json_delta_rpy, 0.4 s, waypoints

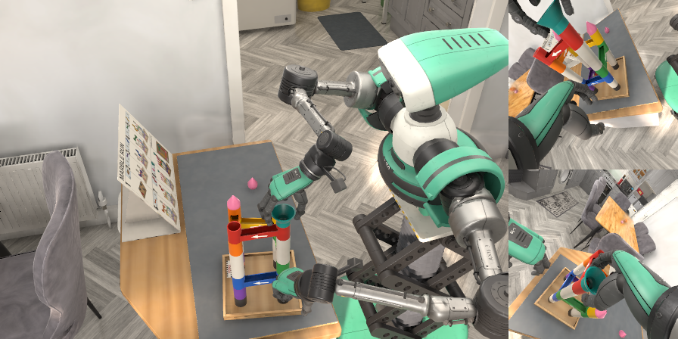R 453 138 1072, 7 -2 -100, 100 0 7, 53, tips 15 13 124, 24 81 125, 7 81 125, -10 42 59, -22 41 53. L 454 284 935, 1 0 -100, -34 94 0, 46, tips 15 -16 124, 24 -77 125, 7 -77 125, -10 -40 66, -22 -39 60. Base. Camera 647 967 1942, -12 -76 -64, -98 19 -4

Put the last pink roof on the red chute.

{"right": {"position": {"x": -0.2, "y": -0.6, "z": 1.7}, "grip": 0.75, "thumb": {"thumb_x": 0.0, "thumb_y": -9.6, "thumb_z": 0.7}, "index": {"index_x": 0.0, "index_y": 9.1, "index_z": -0.1}, "middle": {"middle_x": 0.0, "middle_y": 10.0, "middle_z": -0.1}, "ring": {"ring_x": -0.1, "ring_y": -0.7, "ring_z": 4.8}, "little": {"little_x": 0.5, "little_y": -0.8, "little_z": 5.2}}, "left": {"position": {"x": 0.2, "y": -0.1, "z": 0.1}, "rotation": {"roll": 0.1, "pitch": 0.1, "yaw": -0.1}, "thumb": {"thumb_x": -0.3, "thumb_y": -0.2, "thumb_z": 0.0}, "index": {"index_x": 0.0, "index_y": 0.6, "index_z": 0.0}, "middle": {"middle_x": 0.0, "middle_y": 0.5, "middle_z": 0.0}, "ring": {"ring_x": 0.0, "ring_y": -0.1, "ring_z": -0.5}, "little": {"little_x": 0.2, "little_y": 0.0, "little_z": -0.5}}}
